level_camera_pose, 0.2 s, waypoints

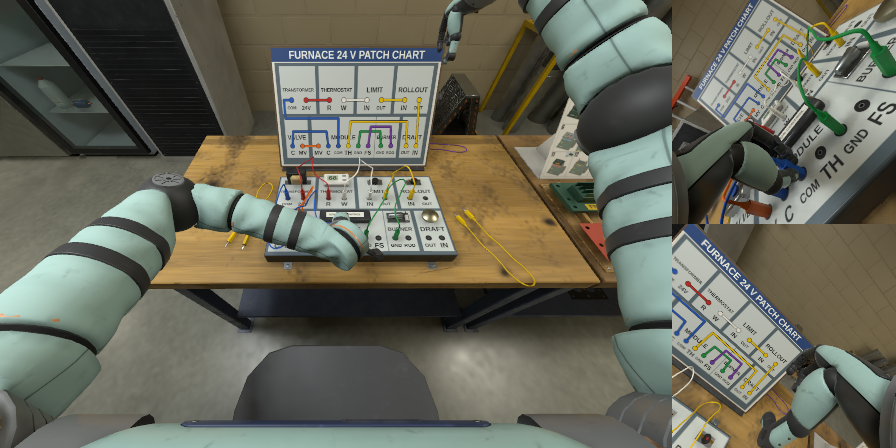R 227 179 573, 0 100 1, 8 -1 100, 36, tips 13 6 94, 13 73 95, 6 36 62. L 10 508 335, -10 98 18, 0 18 -98, 2, tips 12 -32 104, 20 -46 105, 4 -47 105. Base. Head 0 49. Camera 573, 0 81 59, 100 0 0
R557545393500600501508499600036t500500500i500500500m500500500 L502627334490598518500518402002t500500500i500500500m500500500 B500500500 E500500

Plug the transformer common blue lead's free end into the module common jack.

R557545394500600501508499600036 L502628334490598517500517402000t501493498i498504498m500504499 E500499
